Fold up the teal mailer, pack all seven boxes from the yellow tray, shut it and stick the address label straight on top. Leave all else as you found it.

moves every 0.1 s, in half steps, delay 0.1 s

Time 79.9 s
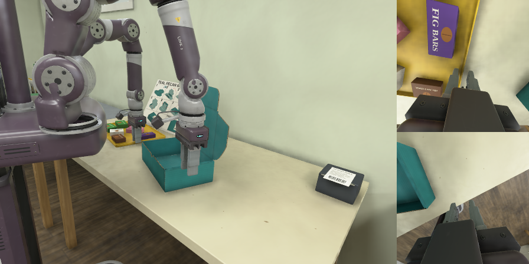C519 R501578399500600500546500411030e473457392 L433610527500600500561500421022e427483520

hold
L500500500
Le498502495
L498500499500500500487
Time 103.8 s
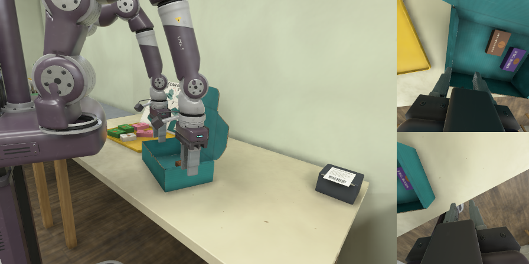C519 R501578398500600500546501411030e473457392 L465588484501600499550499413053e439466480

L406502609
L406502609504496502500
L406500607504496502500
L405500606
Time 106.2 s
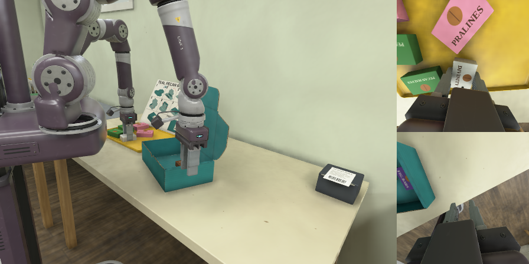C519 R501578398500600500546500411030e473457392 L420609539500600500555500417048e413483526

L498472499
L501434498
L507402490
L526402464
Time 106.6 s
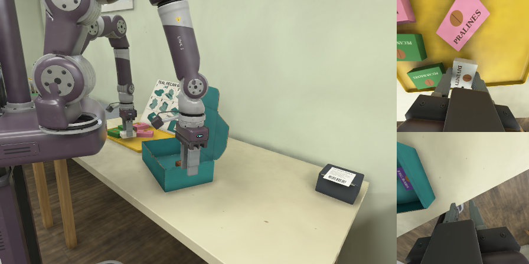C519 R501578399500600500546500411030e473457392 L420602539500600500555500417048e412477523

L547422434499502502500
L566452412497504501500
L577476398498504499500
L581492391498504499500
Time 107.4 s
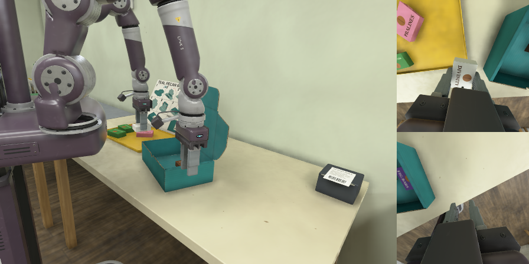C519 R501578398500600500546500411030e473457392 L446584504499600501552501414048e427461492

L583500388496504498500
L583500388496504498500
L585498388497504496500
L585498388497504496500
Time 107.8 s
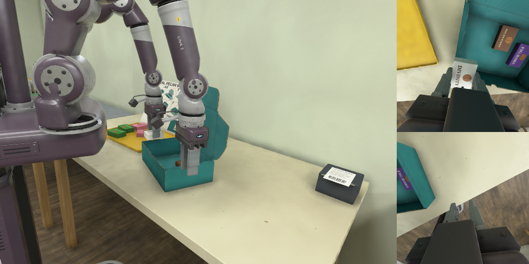C519 R501578398500600500546500411030e473457392 L464584481499600501549502413048e437463476

L577498395496504498500
L548498433
L516500472
hold
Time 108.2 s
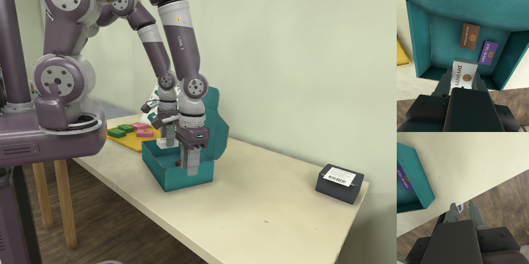C519 R501578398500600500546500411030e473457392 L479584461500600501547501412048e443467464

L497500501
hold
hold
L502540501
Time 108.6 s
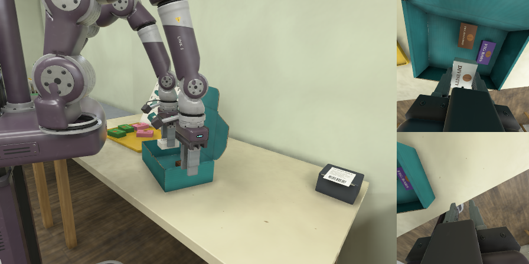C519 R501578398500600500546500411030e473457392 L479584461500600500547500412048e443467464

L505580503
L507596504
L504592505
L501570503
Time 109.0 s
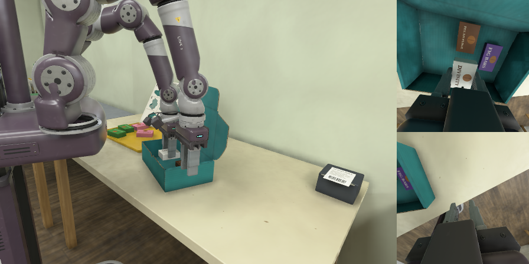C519 R501578398500600500546500411030e473457392 L480598461499600500547500412048e450477464

L499544502
L498524499
L498514499500500500514
L500504500500500500509
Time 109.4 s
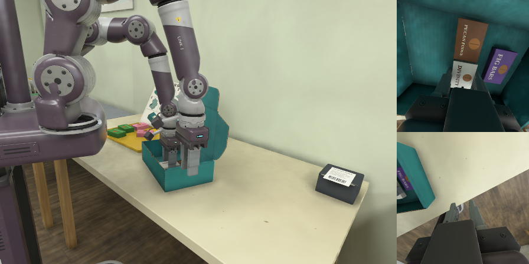C519 R501578398500600500546500411030e473457392 L480609461500600500547500412048e455486464

hold
L497494501
L497490501
L498476499
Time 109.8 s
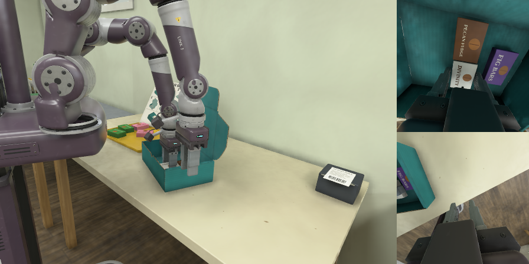C519 R501578398500600500546500411030e473457392 L480609461500600500547500412057e455487464

L500456500
L499420502
L493396510500502500500
L469420543502510501500
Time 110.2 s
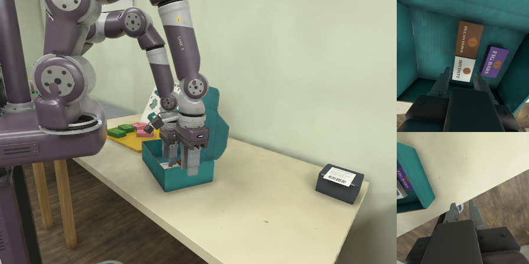C519 R501578398500600500546500411030e473457392 L480599461500600500547500412057e451478464

L446462582502518501500
L434488610499520502500
L430498622499520502500
L432500627502520501500
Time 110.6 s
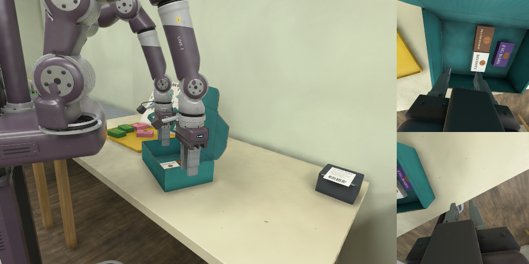C519 R501578398500600500546501411030e473457392 L471588476501600499538499407057e441467474

L434502628504518502500
L437500632504518502500
L438500632503516504500
L440500633503514504500
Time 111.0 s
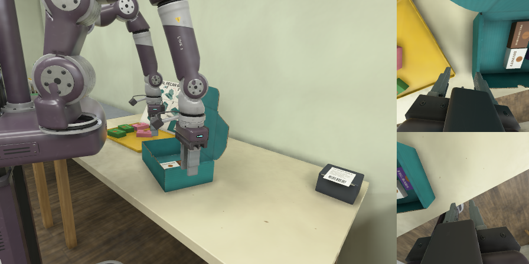C519 R501578398500600500546501411030e473457392 L458588504501600499524499403057e434466492

L442500634502514501500
L444500635502514501500
L446500634504514502517
L446502634504514502500
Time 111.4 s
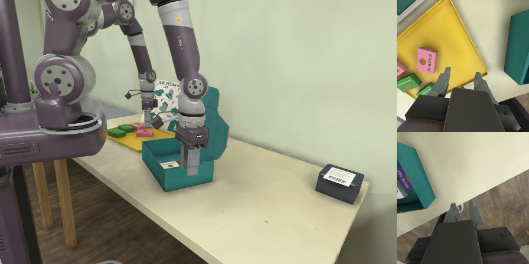C519 R501578398500600500546500411030e473457392 L446588532501600498514498401057e424468510

L448500626504512502500
L466500579
L487500529
hold
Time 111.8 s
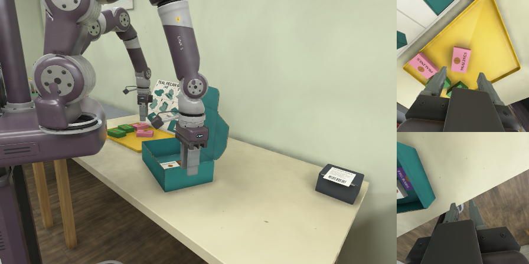C519 R501578399500600500546500411030e473457392 L437588556501600499506499400074e417473522

hold
L501556503502500501496
L503606506
L504602505
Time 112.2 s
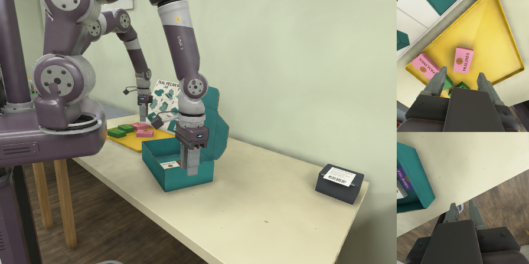C519 R501578398500600500546500411030e473457392 L437592557500600500506500400072e418476524

L502566501501500498500
L499536497
L498518499
hold
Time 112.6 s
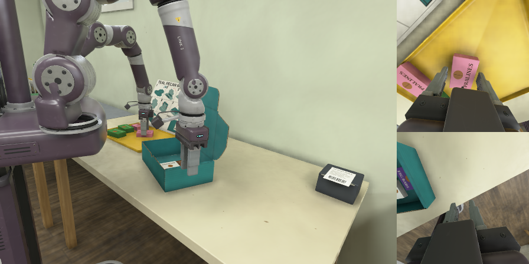C519 R501578399500600500546500411030e473457392 L437608557500600500506500400070e421489529

L500502500500500500460
L498500499500500500460
L498498499500500500460
L498498499500500500490
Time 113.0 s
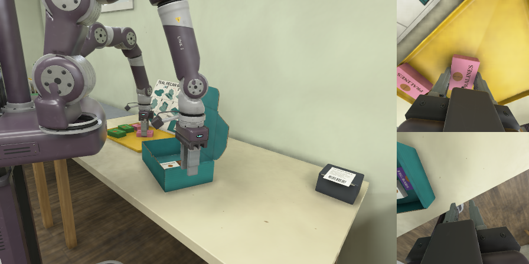C519 R501578398500600500546500411030e473457392 L437609557500600500506500400054e421490529

L500498500500500500490
L500498500500500500490
L501496498
L499486497
L499470497
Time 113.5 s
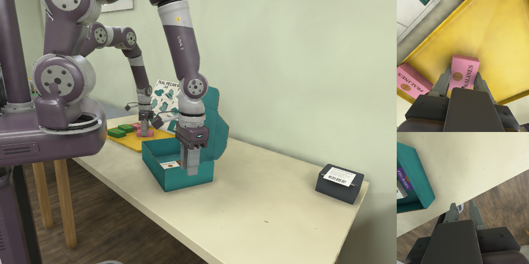C519 R501578399500600500546500411030e473457392 L438609557500600500506500400054e421490529

L500432496
L504398488500498500500
L521396459500492500500
L539418425500488500500
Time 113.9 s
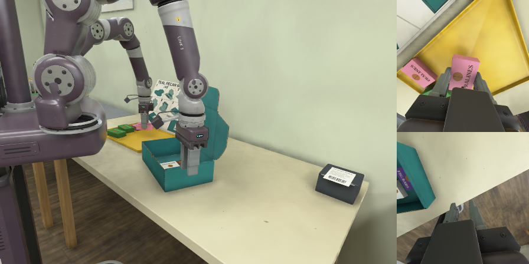C519 R501578399500600500546500411030e473457392 L438596556500600500507500400054e419479524

L554454400499484502500
L564482385497482501500
L568494377496482498500
Re498500499 L568498373496482498500e549484435
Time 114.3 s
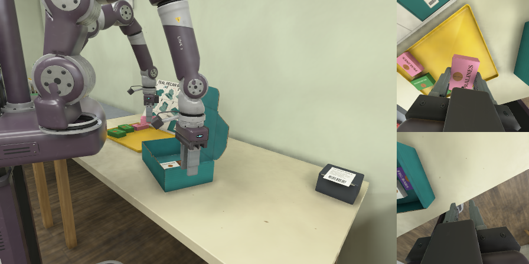C519 R501578398500600500546500411030e473457392 L449584537499600501518501402054e425467510

L568500373498480499500
L568500373498480499500
L568498373496480498500
L568498373496480498500
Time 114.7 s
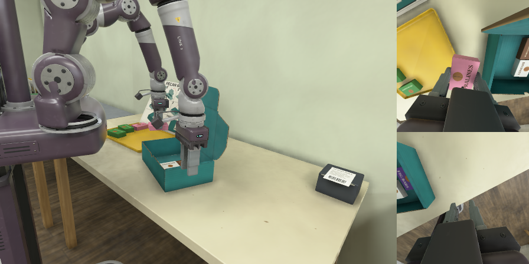C519 R501578398500600500546500411030e472457392 L463584511499600501532502405054e435465495

L567500375496480498500
L562500384498482499500
L539498425498488499500
L515498472
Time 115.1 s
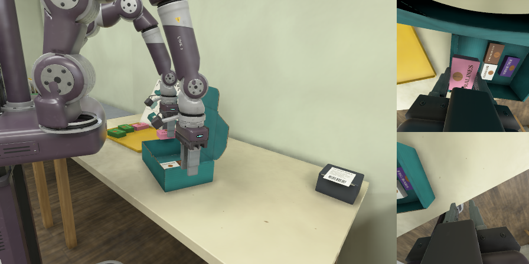C519 R501578398500600500546500411030e472457392 L477584485499600501545501411054e443467478

hold
L498500499
L499506497
L501540498
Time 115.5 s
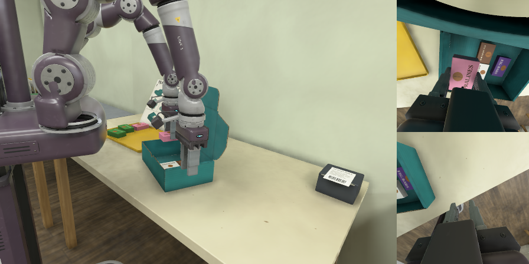C519 R501578399500600500546500411030e472457392 L479584481500600500547500412054e443467477

L500576500
L499594502
L497592501
L498570499
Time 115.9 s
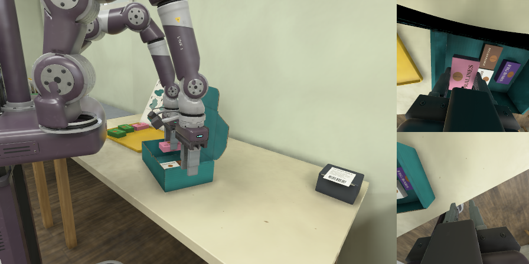C519 R501578398500600500546500411030e472457392 L480598481499600500547501412054e450477477

L498544499
L498522499
L498512499499500497514
L498506499500500500509
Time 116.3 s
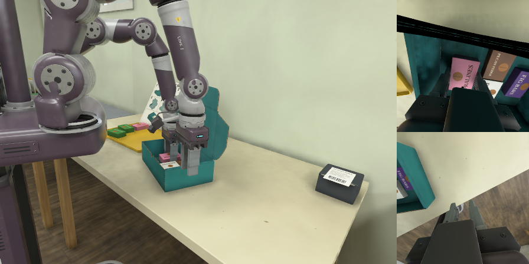C519 R501578398500600500546500411030e472457392 L479609481500600500547500412054e454486478

L497500501500500500500
hold
hold
L498496499
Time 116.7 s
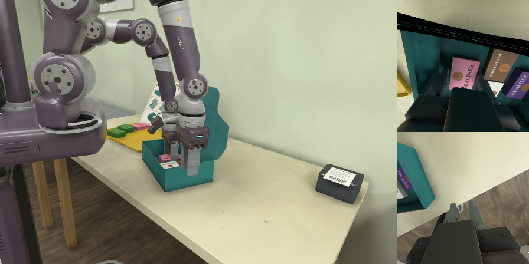C519 R501578398500600500546500411030e472457392 L479609481500600500547500412063e455487478

L498490499
L498476499
L497458501
L497424501
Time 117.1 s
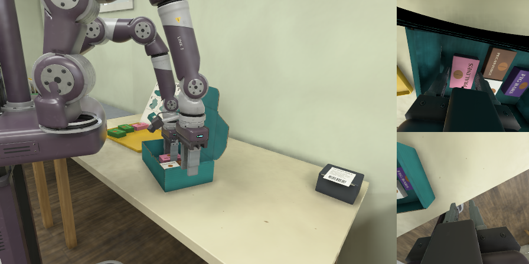C519 R501578398500600500546500411030e472457392 L479607481500600500547500412063e454484478

L494400508500504500500
L469420538500516500500
L441458571499530502500
L422484595501538503500
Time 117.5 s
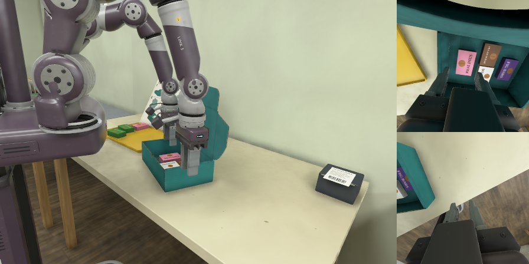C519 R501578398500600500546501411030e473457392 L477590485501600500543500410063e445470479

L414496606502544501500
L408500608502546501500
L407500610501546503500
L409500611501544503500
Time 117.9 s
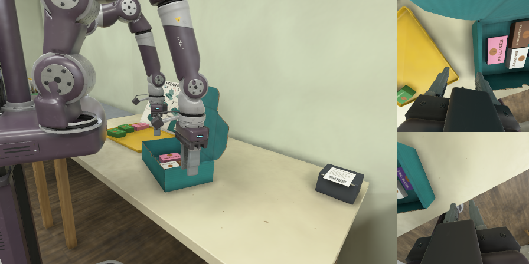C519 R501578398500600500546500411030e473457392 L459588506501600499513499401063e435466494

L409502611504544502500
L407500610504546502500
L408500608504546502500
L407500610504544502500
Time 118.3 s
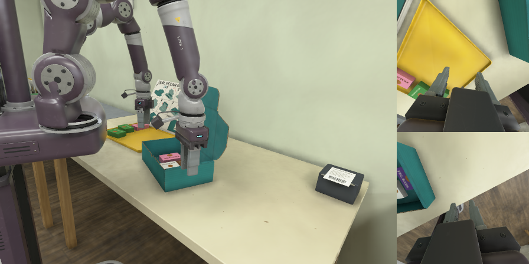C519 R501578398500600500546500411030e473457392 L441588529501600499480499402063e422466509

L409500611504544502500
L408500608503546504500
L407500610503546504503
L407500610501544503500
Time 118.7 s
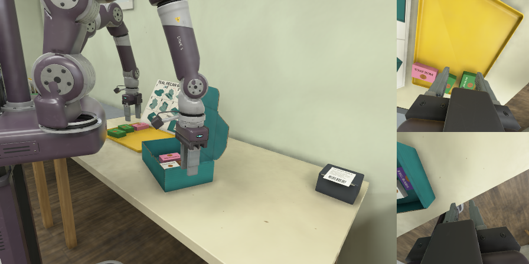C519 R501578398500600500546500411030e472457392 L422588552501600499448500414063e409469522

L414500602502542501500
L445500564504526502500
L478500525504510502500
hold
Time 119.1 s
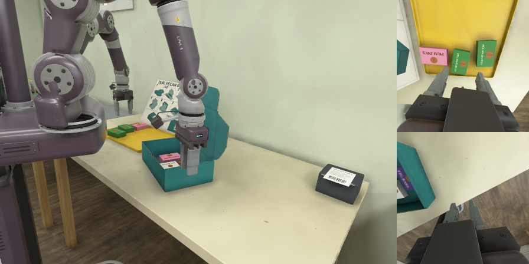C519 R501578399500600500546500411030e472457392 L406588572501600499427500432066e398475531

hold
L498500499
hold
hold
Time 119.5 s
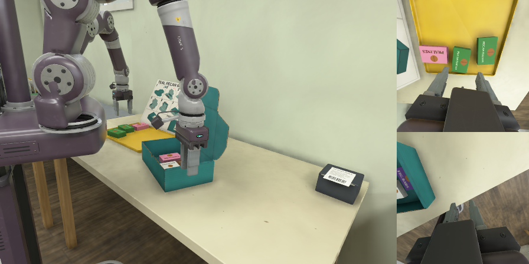C519 R501578399500600500546500411030e472457392 L405588572500600500426500432066e398475531

hold
L492498460500486500503
L483500419500470500504
L479498401500464500500
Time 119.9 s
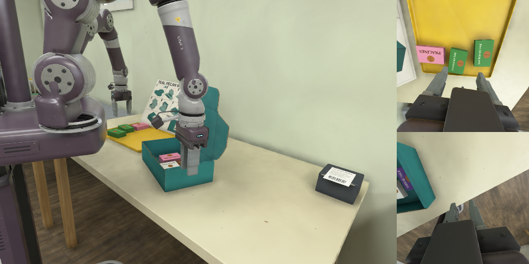C519 R501578399500600500546500411030e472457392 L404588567500600500431500427070e398473530

L481498407500468500500
L489500443500480500500
L495500479497492501500
hold
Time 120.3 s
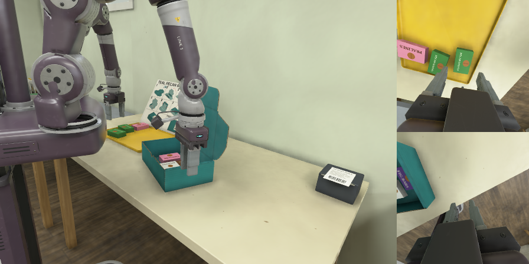C519 R501578398500600500546500411030e472457392 L401588551500600501447501416070e396467522

L500500500
L500508500500500500496
L498556504
L499602506
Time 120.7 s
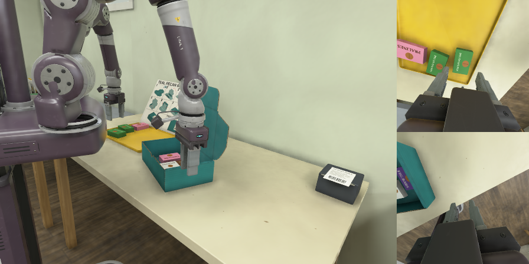C519 R501578398500600500546500411030e472457392 L401590552500600500447500415066e396468523

L499598506
L499566502
L499534497
L499516497
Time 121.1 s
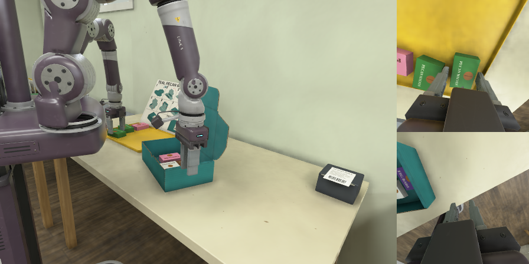C519 R501578399500600500546500411030e472457392 L401608553500600499447499415066e397483532

L500506500
L500502500500500500460
L500500500500500500460
L500498500500500500460
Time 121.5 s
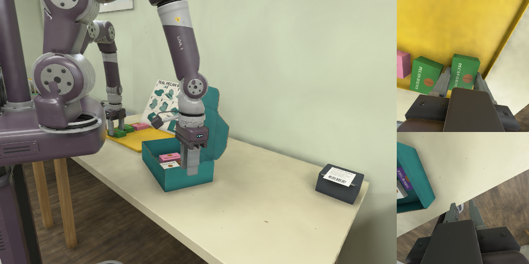C519 R501578399500600500546500411030e472457392 L401609553500600500447500415054e397485533

L502498501501500498490
L502496501501500498490
L500488500500500500490
L498472499
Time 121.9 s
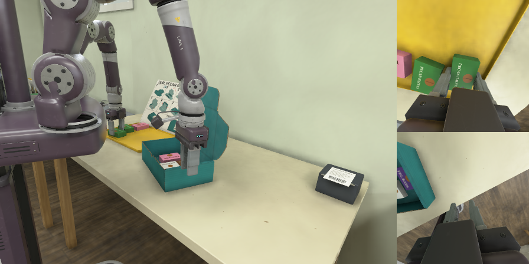C519 R501578399500600500546500411030e472457392 L401609553500600500447500415053e397485533

L502434496
L507402490500498500500
L528406467500490500500
L553430442498482499500
